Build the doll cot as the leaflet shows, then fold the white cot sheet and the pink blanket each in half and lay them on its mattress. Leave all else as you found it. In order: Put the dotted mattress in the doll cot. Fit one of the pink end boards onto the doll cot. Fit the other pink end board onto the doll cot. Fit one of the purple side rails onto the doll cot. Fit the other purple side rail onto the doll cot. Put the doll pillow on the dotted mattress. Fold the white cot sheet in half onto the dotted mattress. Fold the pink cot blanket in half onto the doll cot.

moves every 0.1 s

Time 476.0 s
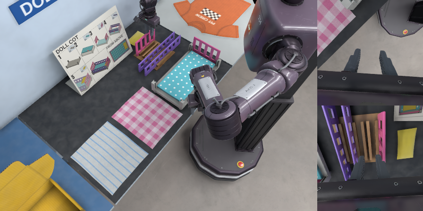C560 R492762521500600500422500563023e559668541 L551768397500600500600500507040e551663332

hold
R502498500500500500500
hold
hold
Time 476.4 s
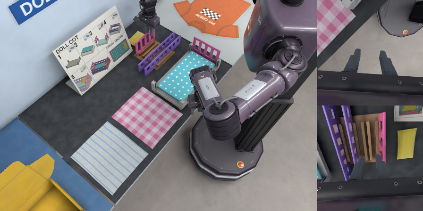C560 R492762521500600500422500563023e559668541 L551768397500600500600500507040e551663332

hold
R497502502
R493505506
R488510511
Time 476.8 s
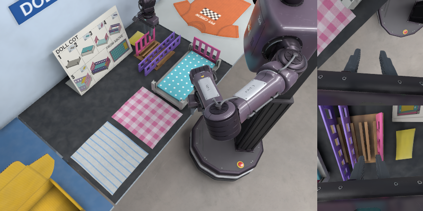C560 R490763522500600500422500563023e558669539 L551768397500600500600500507040e551663332

R485514513
R489518509
R497519503
R501518500
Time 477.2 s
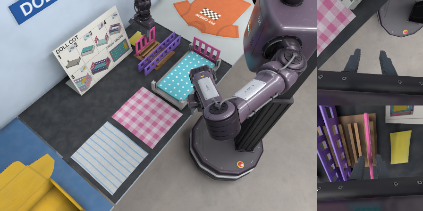C560 R485771526500600500422500563023e554673533 L551768397500600500600500507040e551663332

R502516500
R502512500
R502508500
R501503500
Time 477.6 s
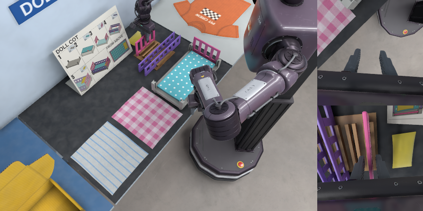C560 R485777526500600500422500563023e553677531 L551768397500600500600500507040e551663332

hold
hold
R502499500500501500477
hold
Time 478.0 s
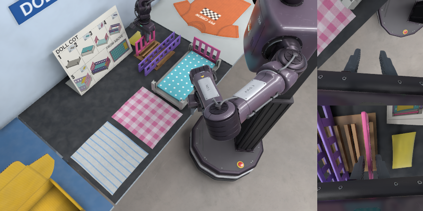C560 R485778526500600500422500563023e553677530 L551768397500600500600500507040e551663332

hold
R502499499
hold
hold
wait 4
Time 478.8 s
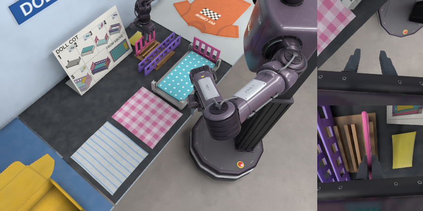C560 R485778526500600500423500563006e553677530 L551768397500600500600500507040e551663332

R503499500
hold
hold
hold
R502492499
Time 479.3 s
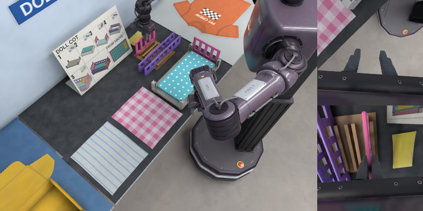C560 R485778526500600500423500563006e553677531 L551768397500600500600500507040e551663332

R502484499
R502471500
R502460498500499500500
R504457493500496500500e502474506
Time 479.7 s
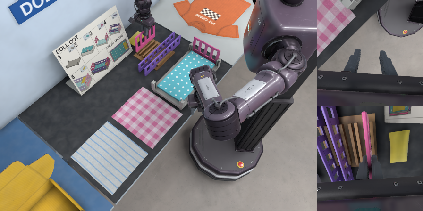C560 R485766526500600500422500563006e555671535 L551768397500600500600500507040e551663332

R507462485500493500500e500471504
R510473474500488500500e499474501
R513484466500484500500e499483496
R514489461500482499500 Le499500501
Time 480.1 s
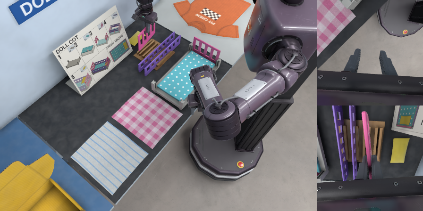C560 R489754515499600500412499548006e556660537 L551768397500600500600500507040e551663332

R514489461500481499500
R513487461500481500500
R515490462500482500500
R513490462500482500500e493489487
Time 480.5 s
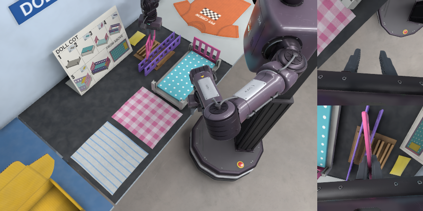C560 R495749498500600500402500521006e555655534 L551768397500600500600500507040e551662332

R514492462500481500500e492489485
R514494462499481500500e492493485
R514496462499482500500
R513498463500482500500
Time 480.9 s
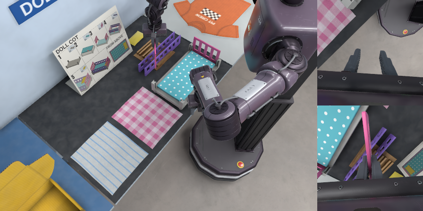C560 R501747481500600500400500492006e552651529 L551768397500600500600500507040e551662332

R513500463500481500500
R513502462500481500500
R514504462500482500500
R514506462500482500500
